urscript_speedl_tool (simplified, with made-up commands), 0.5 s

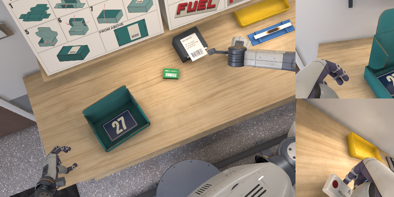R 379 1286 531, 22 97 -5, 23 0 97, 19, tips 15 22 125, 15 68 125, 7 43 65, -10 41 58, -21 40 53. L -311 1179 60, 47 84 27, 49 0 -87, 50, tips 15 -14 125, 23 -79 125, 6 -80 125, -9 -40 66, -21 -39 60. Base. Camera 1332, -1 97 24, 100 1 0

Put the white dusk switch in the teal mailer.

right: speedl(in_tool([-0.001, 0.000, -0.002, 0.00, 0.00, 0.00]), a=5)
right: rq_move(244)
right: set_thumb([0.000, 0.000, 0.000])
right: set_index([0.000, 0.000, 0.000])
right: set_middle([0.000, 0.002, 0.000])
right: set_ring([-0.002, 0.002, -0.002])
right: set_little([-0.001, 0.002, -0.001])
left: speedl(in_tool([0.000, 0.000, 0.000, 0.00, 0.00, 0.00]), a=5)
left: rq_move(121)
left: set_thumb([0.000, 0.000, 0.000])
left: set_index([0.000, 0.000, 0.000])
left: set_middle([0.000, 0.000, 0.000])
left: set_ring([0.000, 0.000, 0.000])
left: set_little([0.000, 0.000, 0.000])
set_base([0.000, 0.000, 0.000])
